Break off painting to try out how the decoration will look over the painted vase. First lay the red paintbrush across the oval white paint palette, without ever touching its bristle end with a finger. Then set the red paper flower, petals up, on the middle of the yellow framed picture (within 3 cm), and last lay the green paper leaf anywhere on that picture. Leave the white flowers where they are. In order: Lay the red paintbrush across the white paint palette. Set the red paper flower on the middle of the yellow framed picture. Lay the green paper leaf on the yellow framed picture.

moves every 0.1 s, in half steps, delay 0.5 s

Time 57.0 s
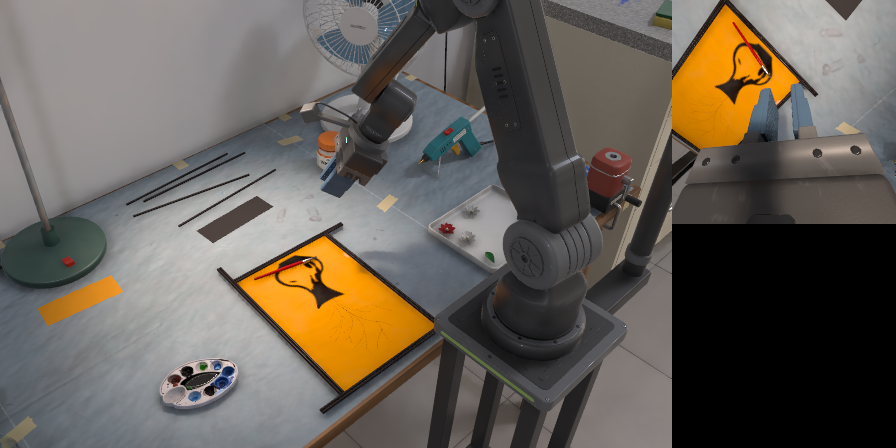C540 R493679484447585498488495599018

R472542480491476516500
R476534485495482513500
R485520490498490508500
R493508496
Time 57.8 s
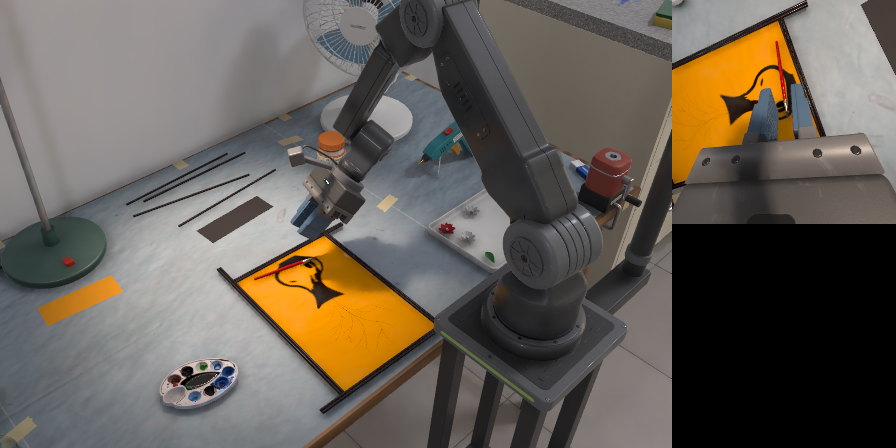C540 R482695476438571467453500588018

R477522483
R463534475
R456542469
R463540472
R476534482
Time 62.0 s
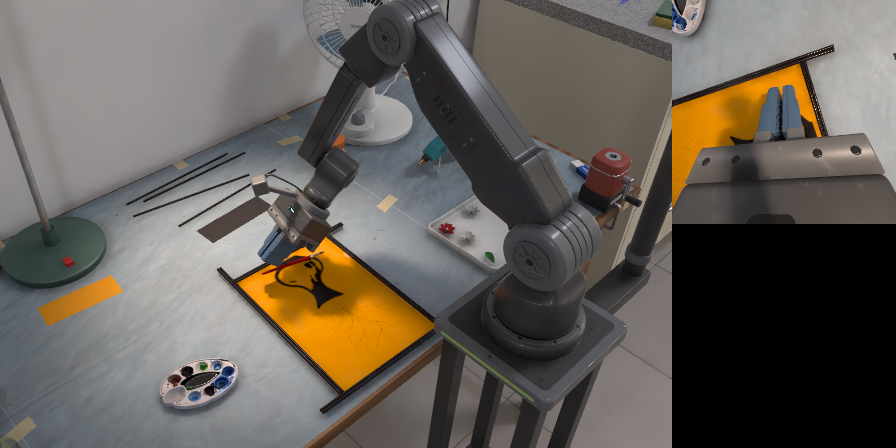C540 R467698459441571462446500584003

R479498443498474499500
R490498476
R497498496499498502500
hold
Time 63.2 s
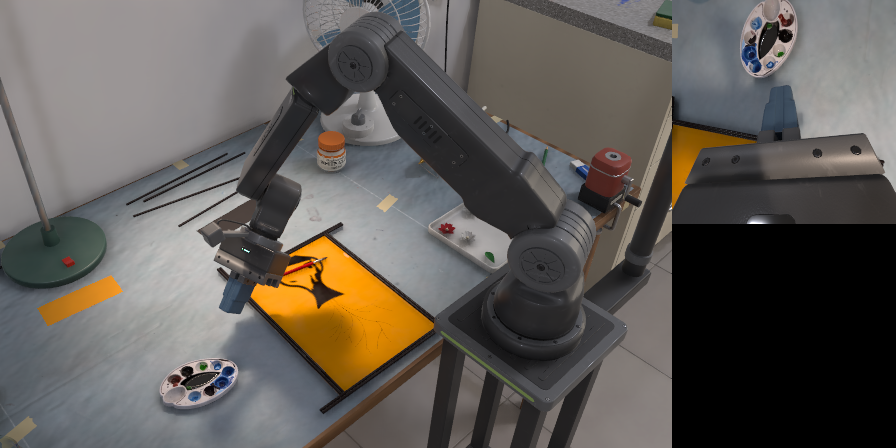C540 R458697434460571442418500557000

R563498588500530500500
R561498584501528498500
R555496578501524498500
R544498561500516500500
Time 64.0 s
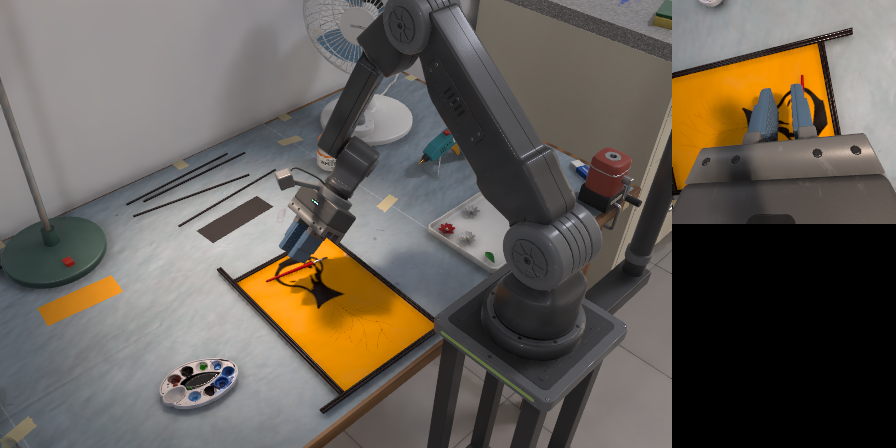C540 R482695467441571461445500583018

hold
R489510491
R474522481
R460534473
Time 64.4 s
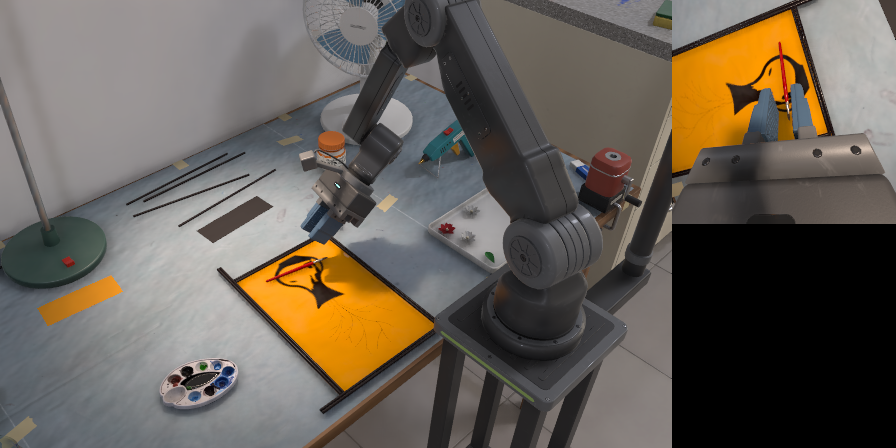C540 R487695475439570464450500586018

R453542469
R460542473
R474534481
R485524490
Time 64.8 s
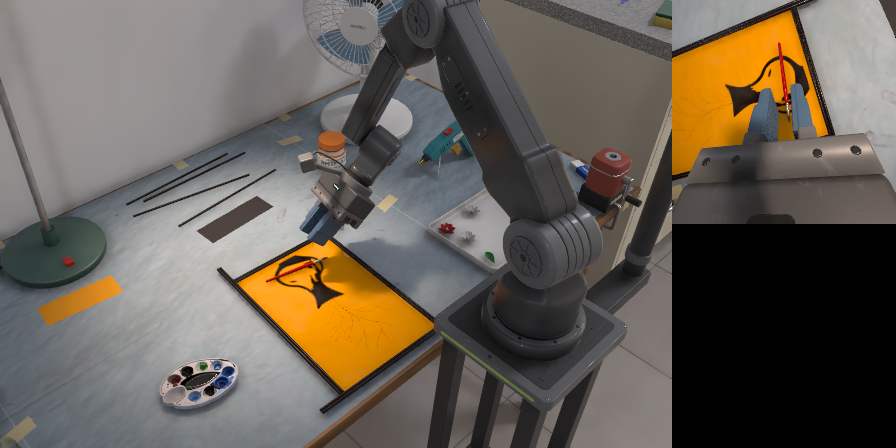C540 R485697473439570464450500586018

R491516495
R497508498
hold
hold
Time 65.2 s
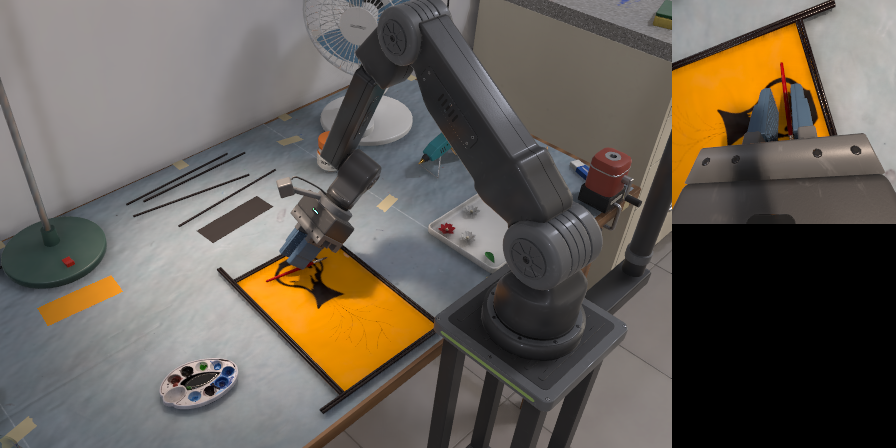C540 R477705468439570464449500586018

R500500500500500500497
hold
hold
R500500500500500500496
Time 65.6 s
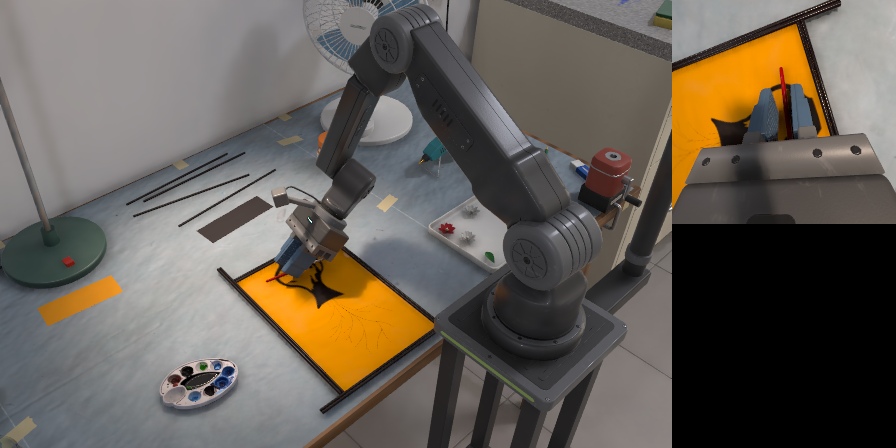C540 R476708467439570464450500586018

R500500500500500500497
hold
R500500500500500500497
hold
R500500500500500500497
hold
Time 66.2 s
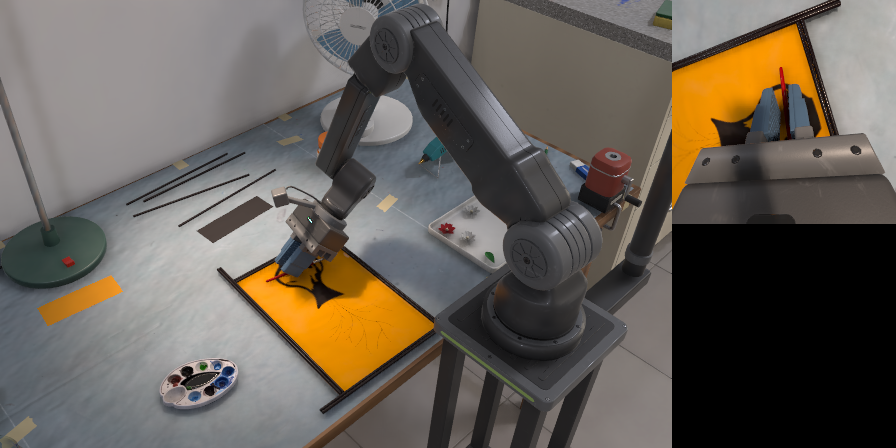C540 R476708467439570464450500586012

hold
hold
R500492500
R500476500500500500508
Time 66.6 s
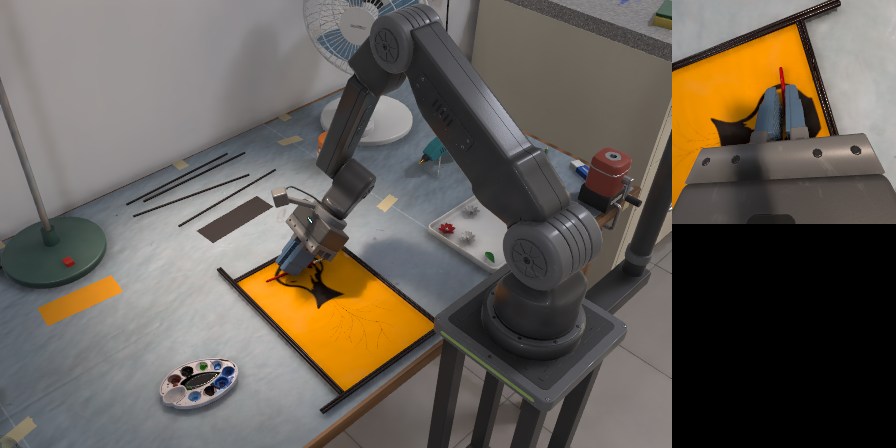C540 R476708467439570464450500586005

R500464500
R500460500
R500468500
R500484500
hold
R500500500
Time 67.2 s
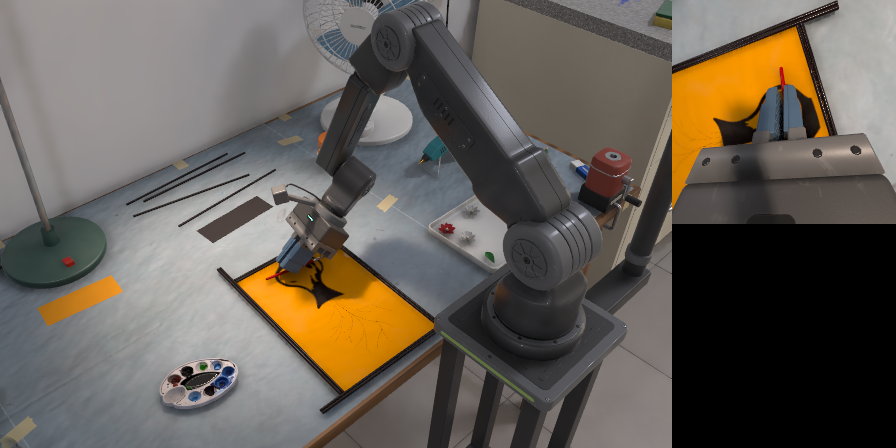C540 R476704467439570464450500586005

hold
hold
hold
R491498483500496500500
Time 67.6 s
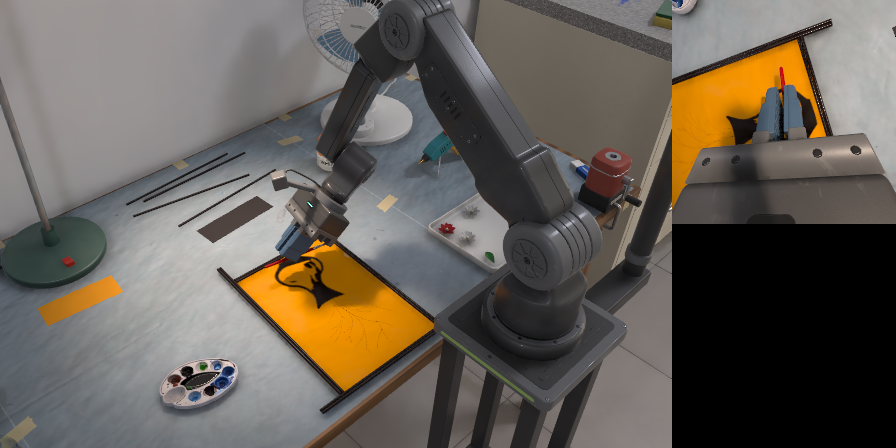C540 R476699467439570464450500586005

R480498462500490500500
R466496433500482500500
R459494413500474500500
R455494404500466500500
R456494407500462500500
R458492411500460500500
R459492413500460500500
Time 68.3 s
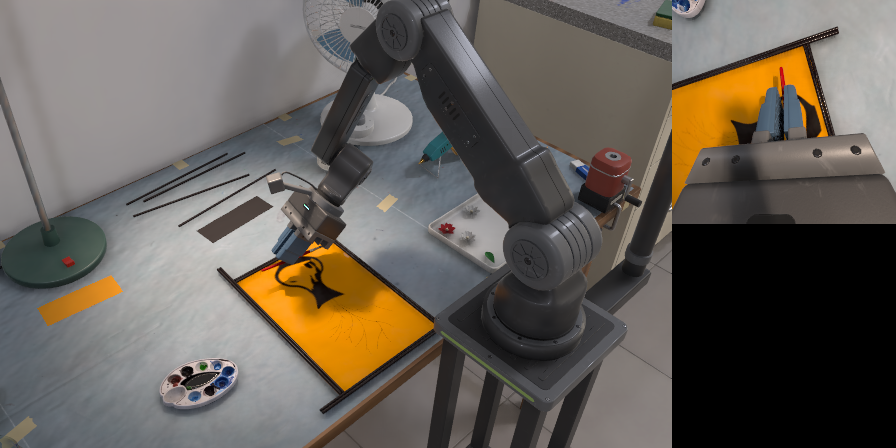C540 R473699462441571461446500584005

R461494414500462500500
R461496414500462500500
R458496411498462499500
R456500407500462500500
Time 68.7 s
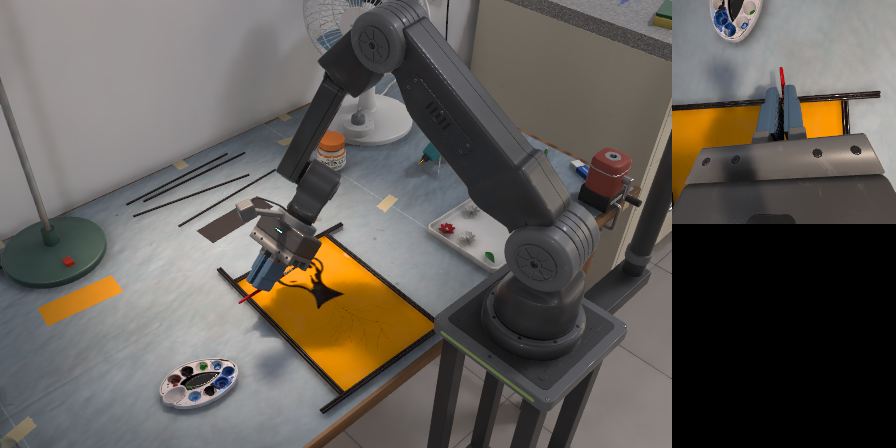C540 R464697442452571448427500568005

R457512408499466502500
R461526417499472502500
R473536446500482500500
R487540474500492500500
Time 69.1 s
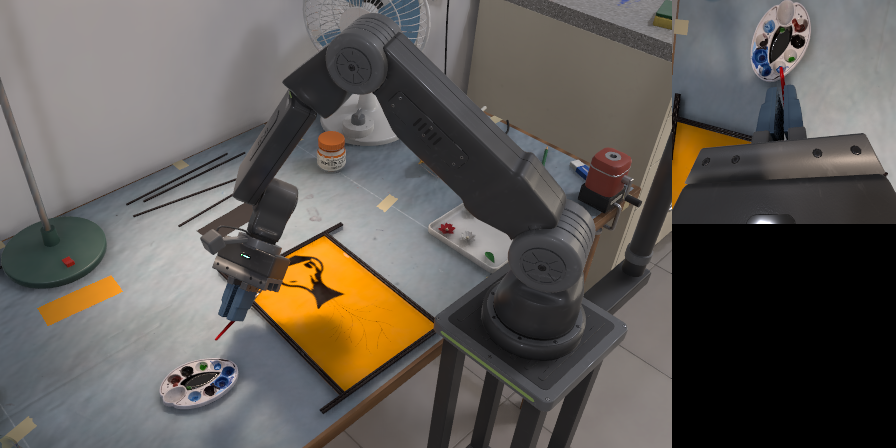C540 R455696424469571437410500544005

R495532493
R499522497500500500513
R500510500
hold
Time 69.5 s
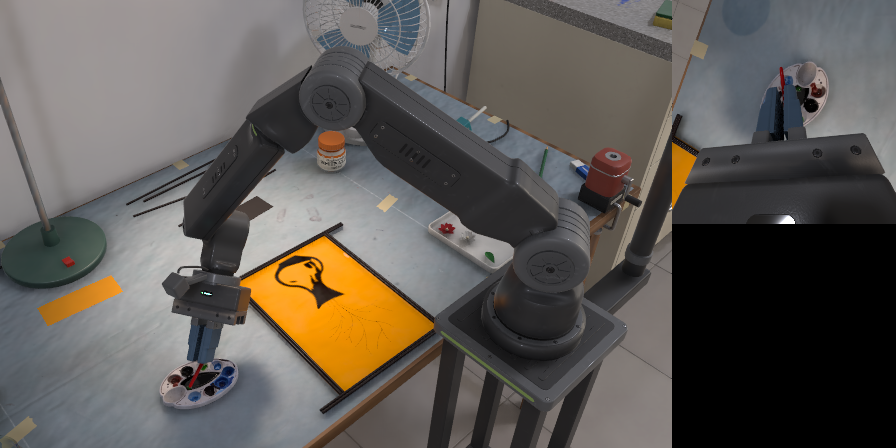C540 R447700406484571431403500522005

hold
hold
hold
hold
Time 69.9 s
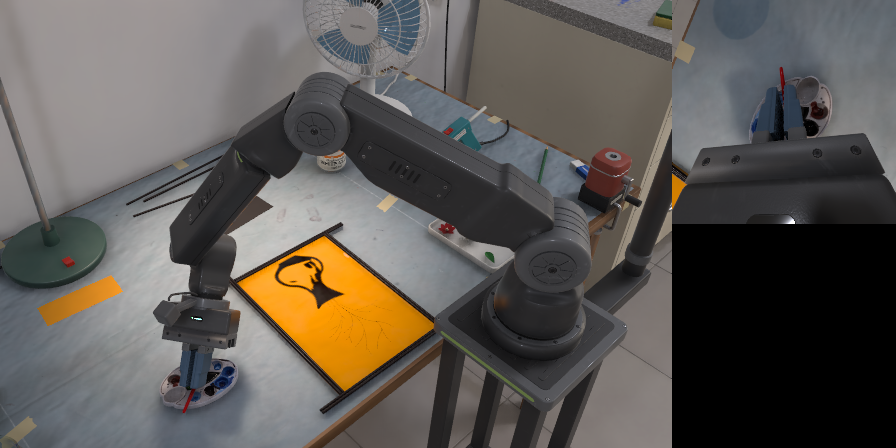C540 R446706404486571431402500520005

hold
hold
hold
hold
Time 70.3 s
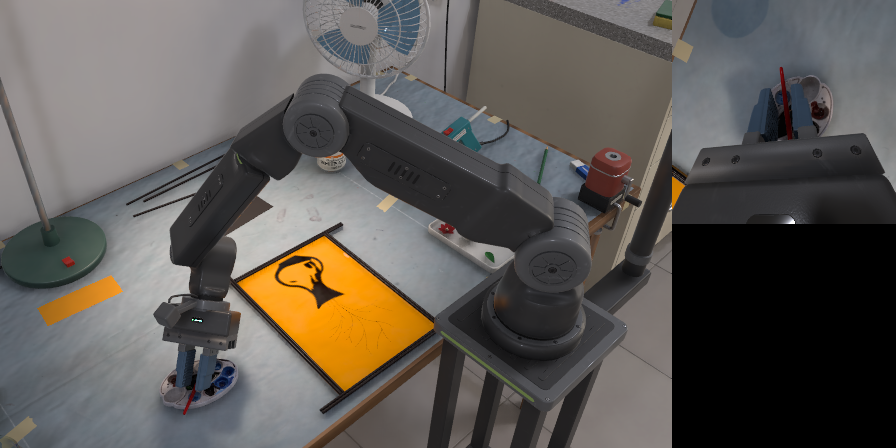C540 R446706404486571431402500520018

hold
R500484500
R503466504
R517448514500504500500
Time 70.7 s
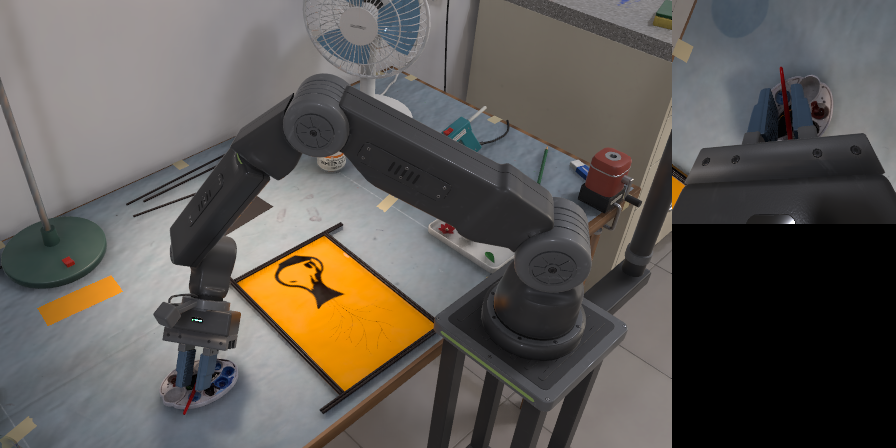C540 R446706404486571431402500520018

R538442530500508500519
R561454547498514495500
R577476559497518489500
R585492565496522486500
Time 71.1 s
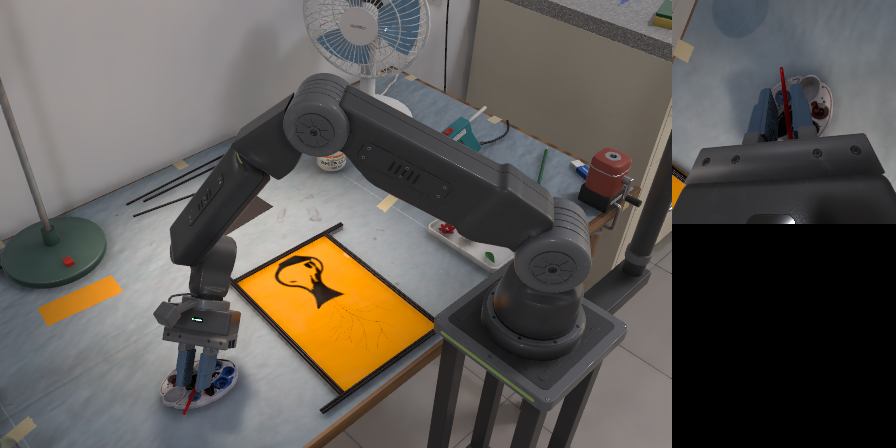C540 R446704404486571431402500520018

R585498565496524486500
R585502565495524488500
R585502565495526488500
R584502567494528490500
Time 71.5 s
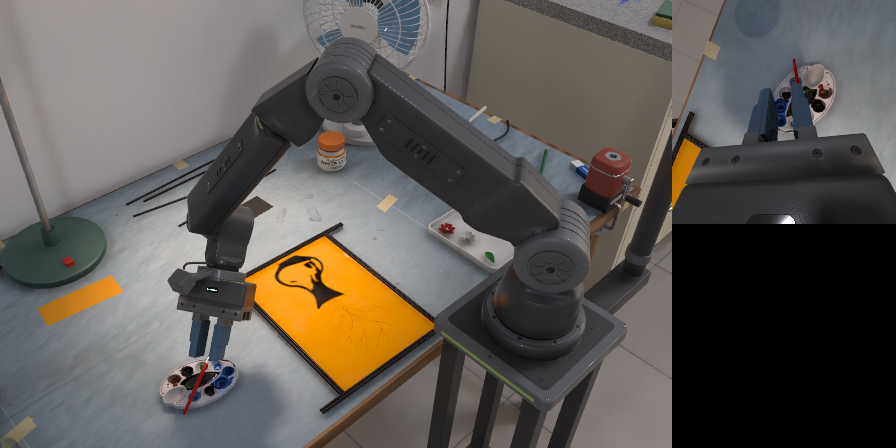C540 R455694412482571432404503528018

R584502567496530491500
R584502567495532493500
R584500567497534494500
R582500566497536494500
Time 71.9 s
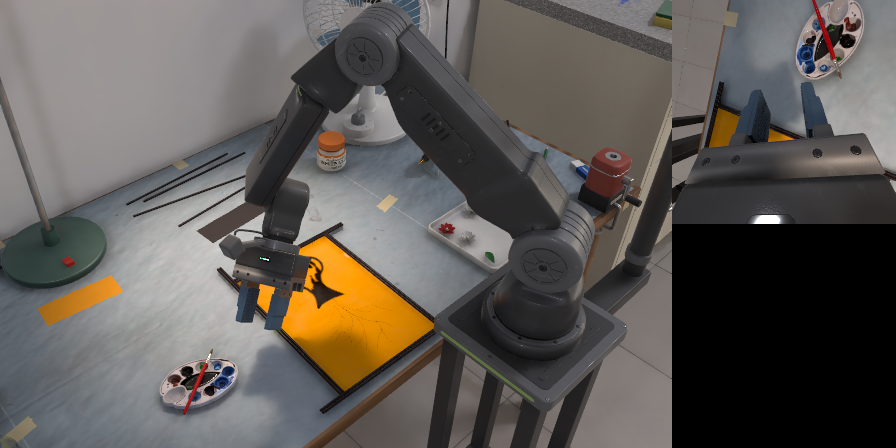C540 R473693425476570433411512544037

R580502567497536496500
R579502569498536499500
R580502567501536498500
R580502567503538499500
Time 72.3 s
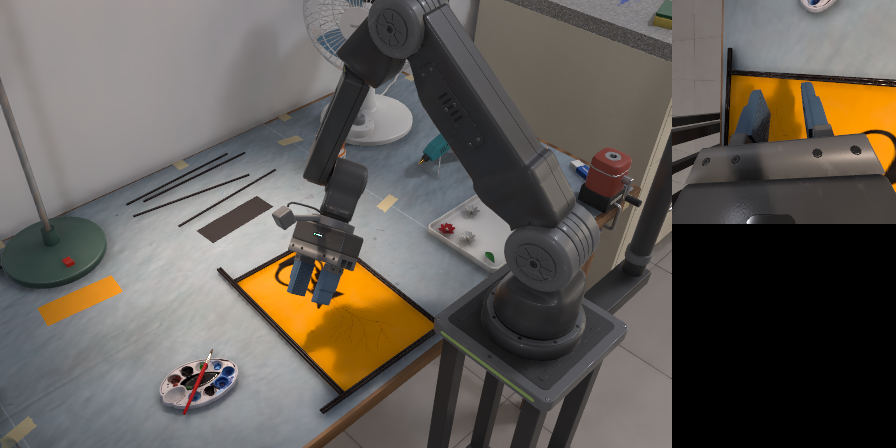C540 R491693440465570437424519563037

R579502569504538500500
R582502571506536501500
R584502572509534500500
R584502572509534500500
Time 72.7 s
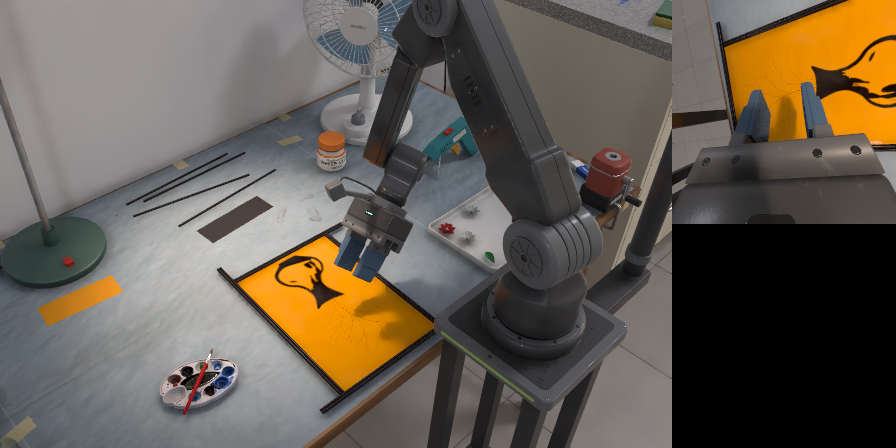C540 R508693454451569447444521580037

R584502572512532500500
R586502573513530501500
R586502573514528499500
R582502571514524496500
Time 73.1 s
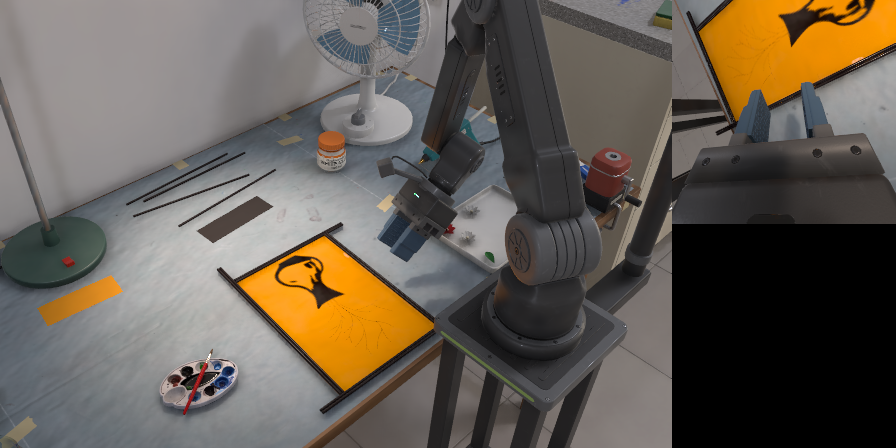C540 R525693468439570464467518593037

R578502566514522496500
R562502553511516497500
R542500535508512498500
R520500518505506498500
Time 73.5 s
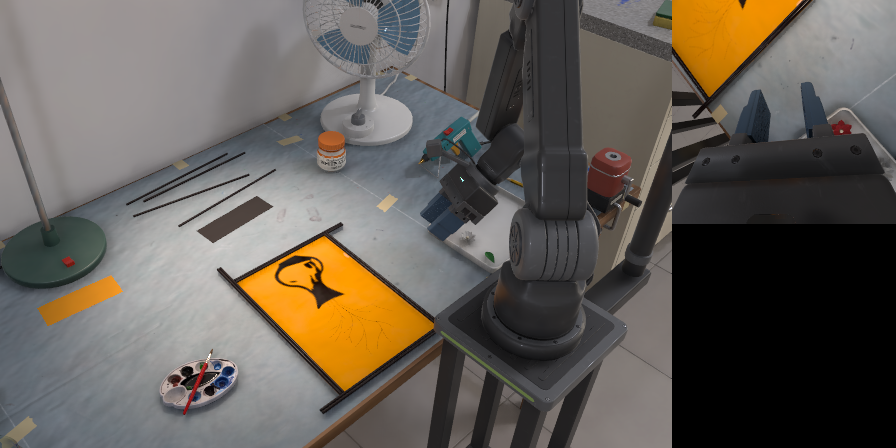C540 R543694483432572485489510599037

R508500507
hold
hold
hold
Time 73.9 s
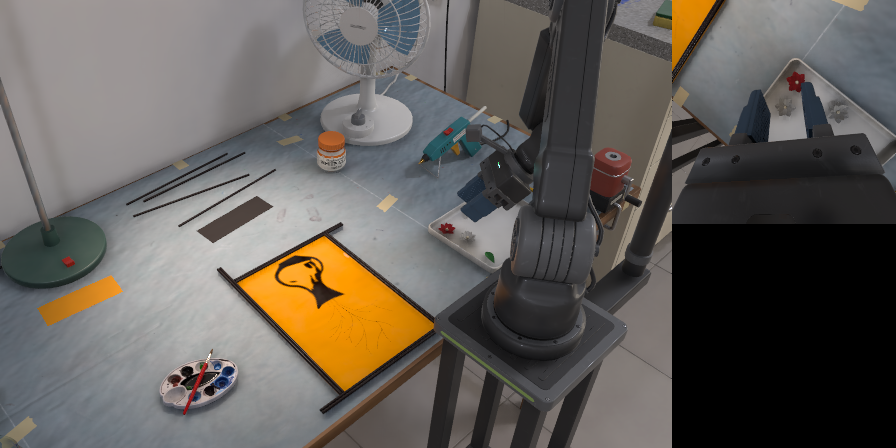C540 R558694495433574501503502600037

R484510500
R470522500
R454536500
R447542500
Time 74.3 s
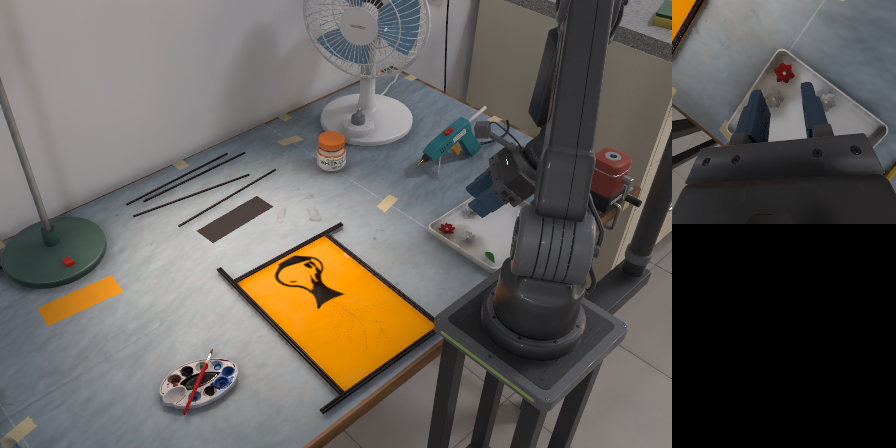C540 R560694497433574503505500600037

R454540500
R470534500
R484524500
R493516501
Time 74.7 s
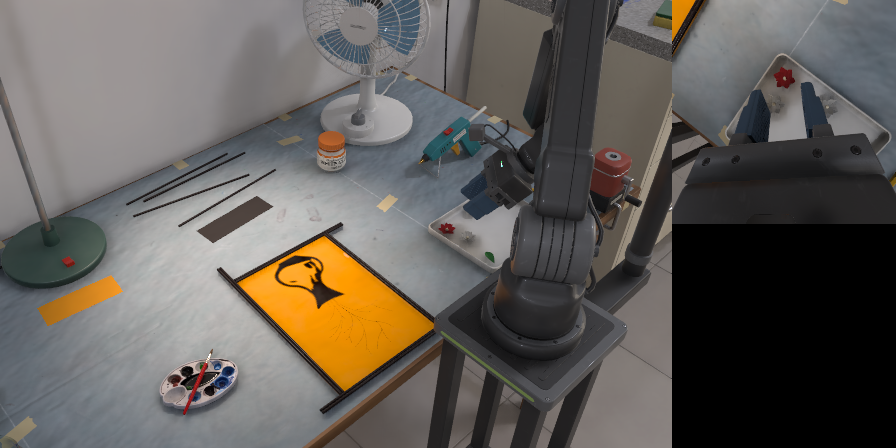C540 R555697497433574503505500600037

R497508501
hold
hold
R500500500500500500497
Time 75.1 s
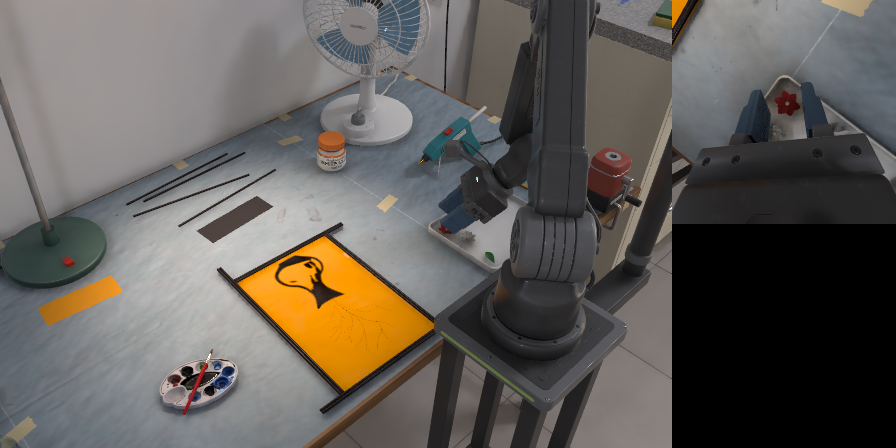C540 R547705497433574503505500600037

R500500500500500500496
hold
hold
R500500500500500500497
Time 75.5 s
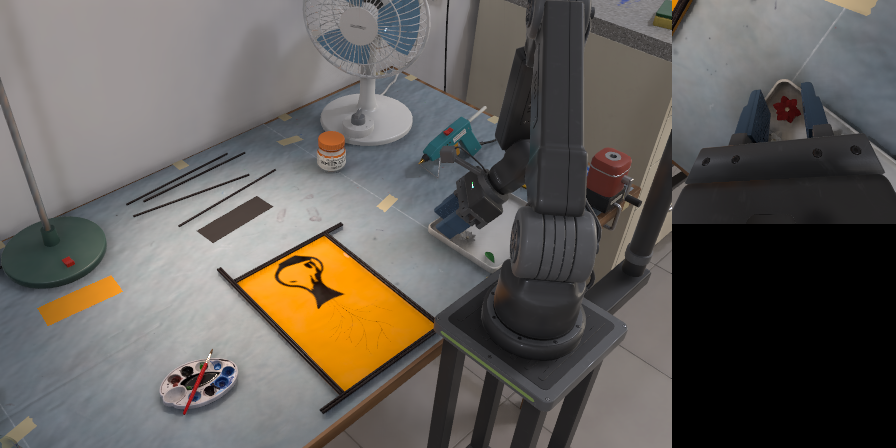C540 R546707497433574503505500600037

hold
R500500500500500500497
hold
R500496500
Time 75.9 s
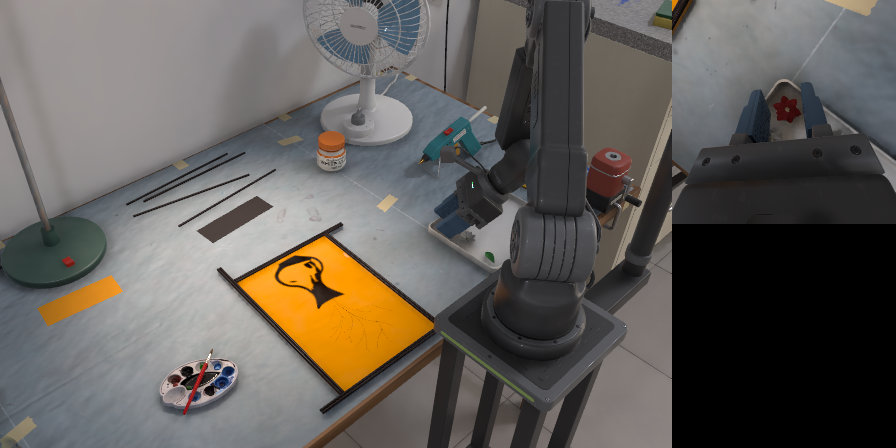C540 R546707497433574503505500600033

R500484500
R500470500
R500462500
R500462500
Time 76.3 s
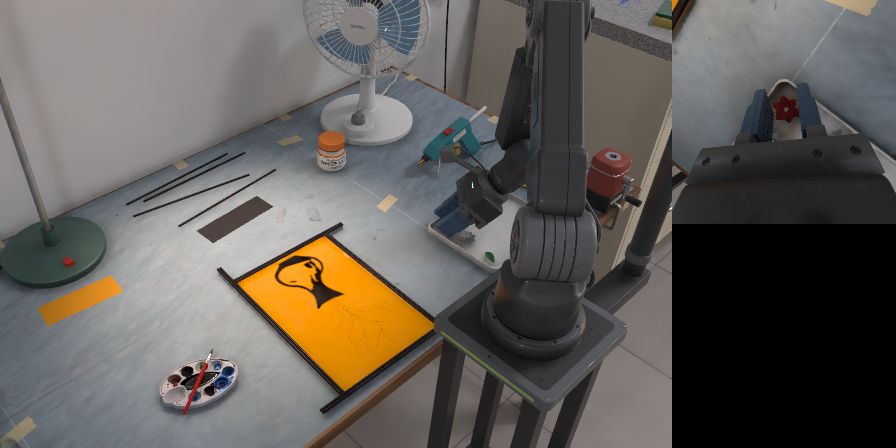C540 R546707497433574503505500600029

R500474500
hold
hold
hold
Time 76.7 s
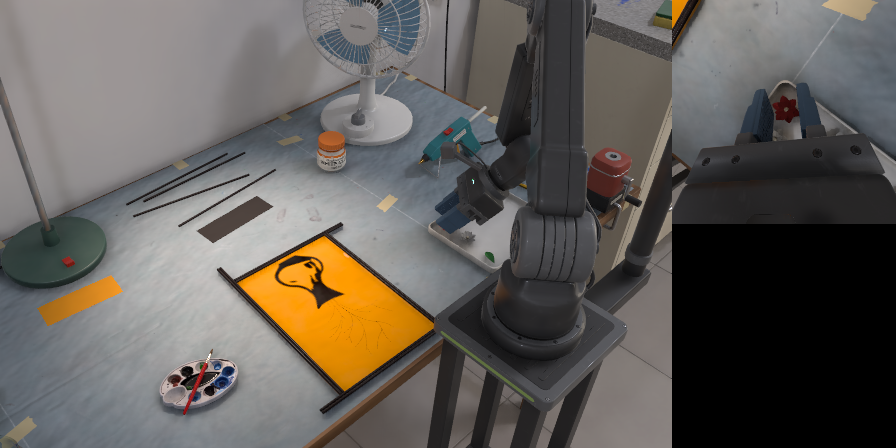C540 R546702497433574503505500600029

R486500488
R469498474500498500500
R450498454500494500500
R434496441500492500500
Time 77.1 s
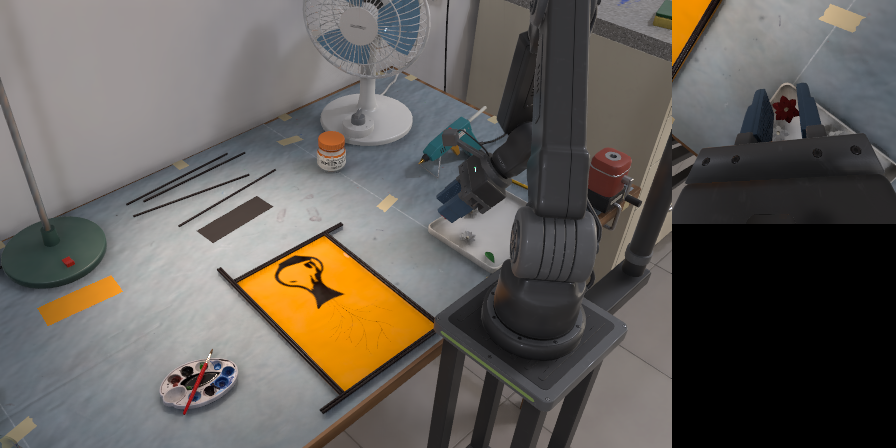C540 R546698497433574503505500600029

R424496431500490500500
R422494427500488500500
R422494427500486500500
R422494427500486500500
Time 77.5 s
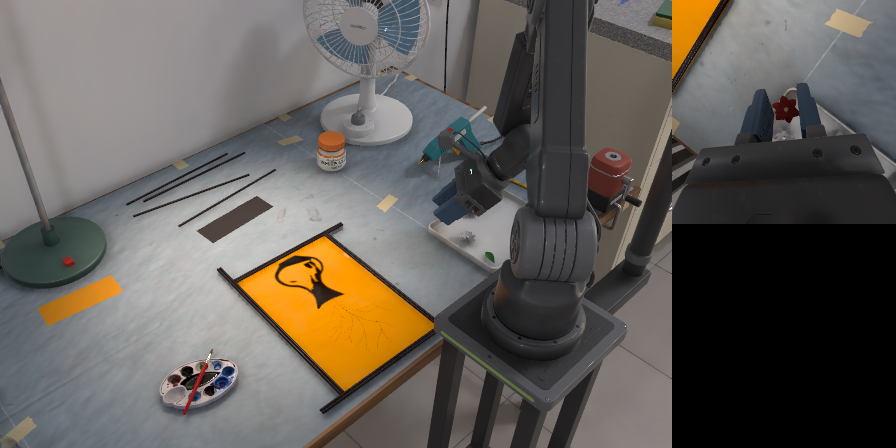C540 R542698493433574503504500600029

R420496426499486502500
R420496426499486502500
R420498426499486502500
R422502427500488500500
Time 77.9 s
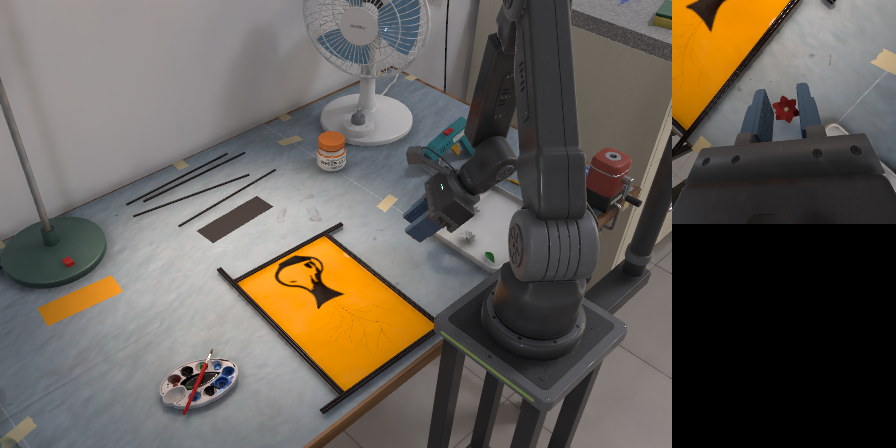C540 R526697478433575498496500600029

R428518432500490500500
R438532443499492502500
R459538463
R480538482
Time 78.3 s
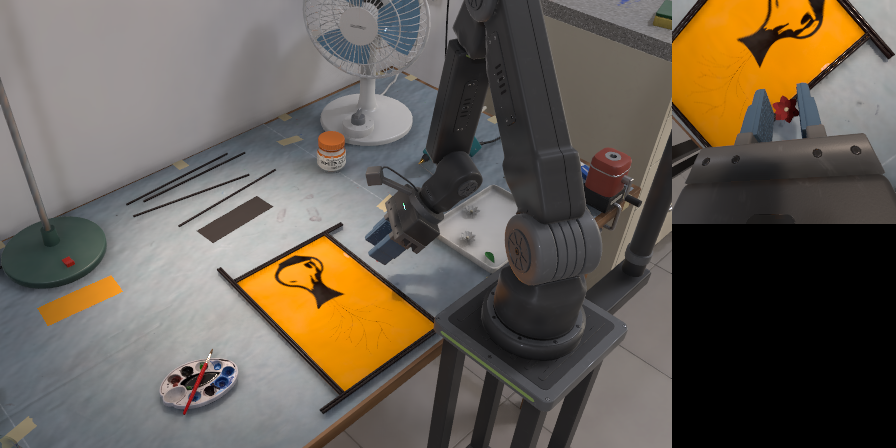C540 R509696463434575491486500599029

R494530494
R500520500500498500511
R501510503
hold
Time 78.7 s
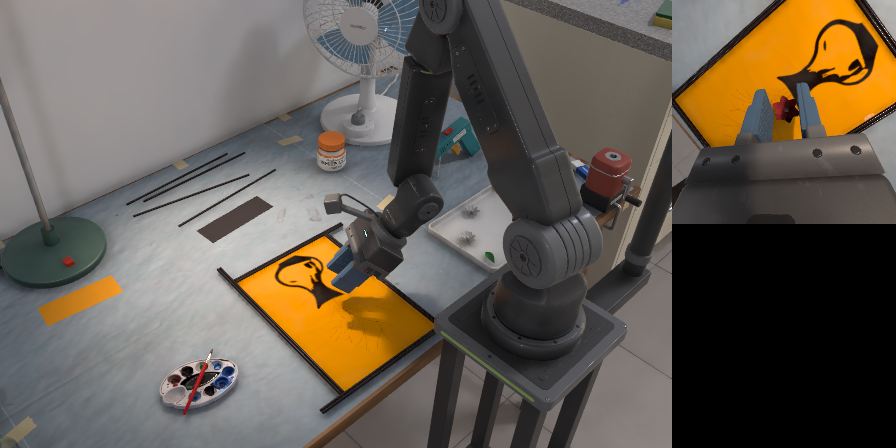C540 R495700450435574486480500598029

hold
hold
hold
hold
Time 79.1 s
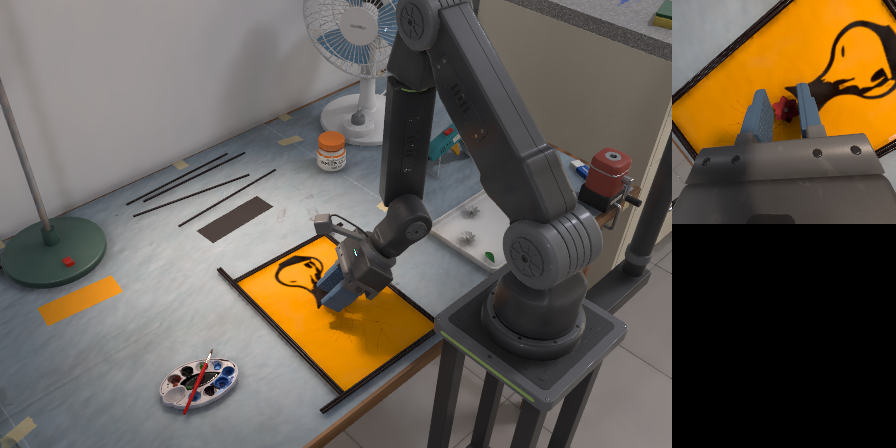C540 R494706448435574486479500598029

hold
R500486500
R503468502500502500500
R520450509501508498500
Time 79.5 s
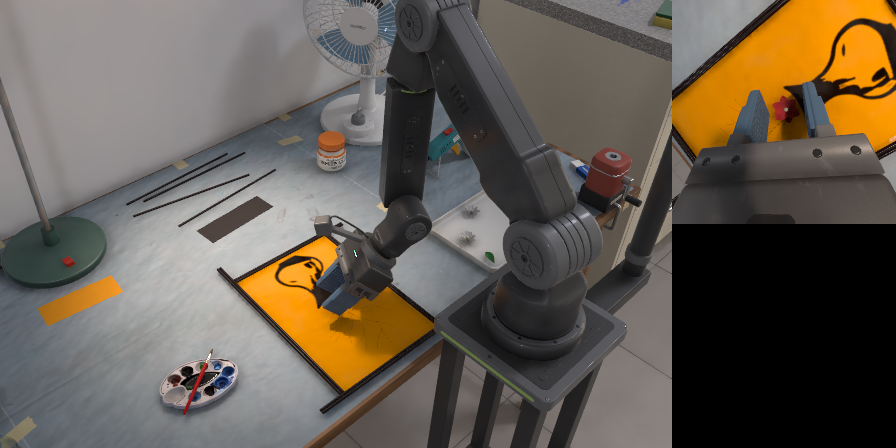C540 R494706448435574486479500598040

R541444521499516497482
R567458532498524495500
R583480539497530494500
R586496539498534492500
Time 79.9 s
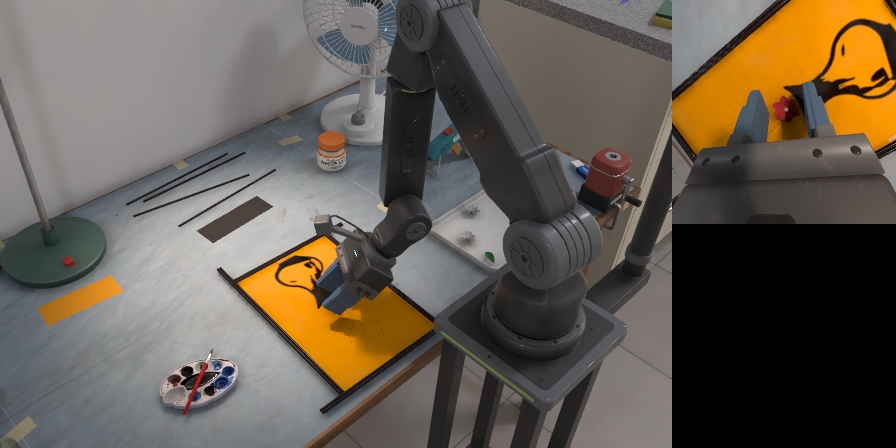C540 R494704448435574486479500598040

R583504539498534492500
R580506537498534492500
R577506538498536492500
R575506537499536490500
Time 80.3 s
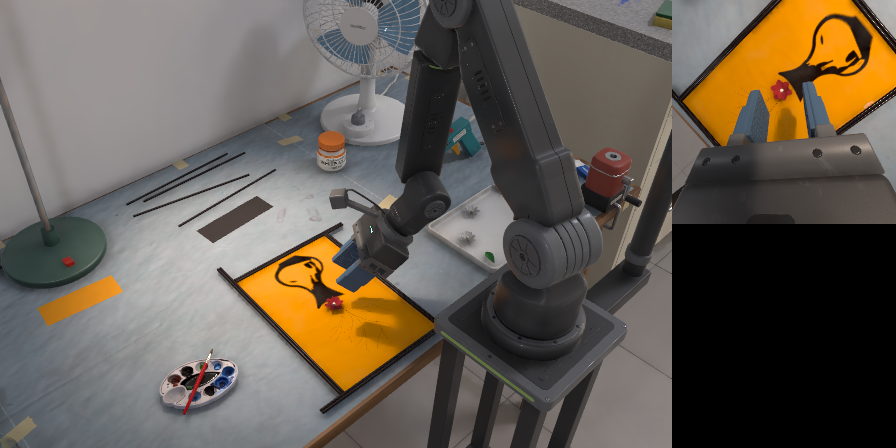C540 R505695454435576494492501600040

R575506534499536490500
R576506535498534492500
R578506536498534492500
R582506538498536492500
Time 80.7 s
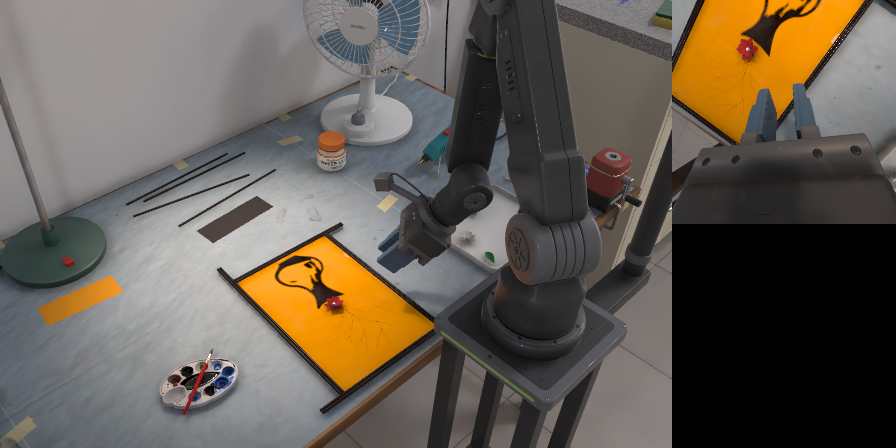C540 R522695462440579508517503598022

R586506539499536493500
R590506540499532493500
R586504539498528492500
R569504532498520495500
